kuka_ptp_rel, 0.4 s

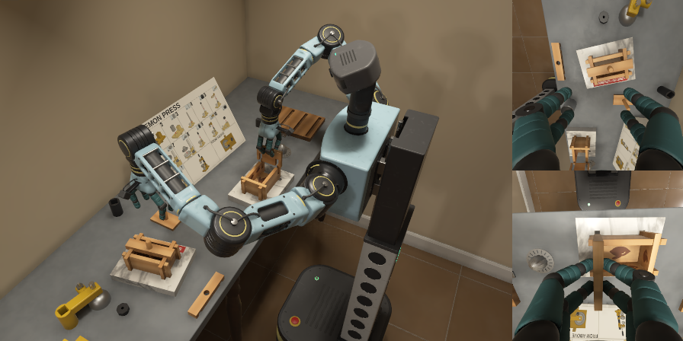R joints 127 30 -118 121 -65 68 169, 367 -71 148, 0 2 -100, 3 100 2, 5, tips 18 -10 130, 19 11 130, -19 11 131, -19 -10 130. L joints 113 69 -88 84 -84 114 16, 462 431 282, 0 0 -100, 100 -1 0, 70, tips 19 43 131, 19 -43 131, -19 -43 131, -19 43 131. Torso joints 662. Base. Camera -170 977 1113, 37 -65 -67, -88 -48 -1

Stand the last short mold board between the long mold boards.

R: PTP_REL {A1 -0.92, A2 -0.41, A3 -0.83, A4 0.22, A5 -1.32, A6 -1.17, A7 0.59}
R: GRIP(0.0)
L: GRIP(69.2)
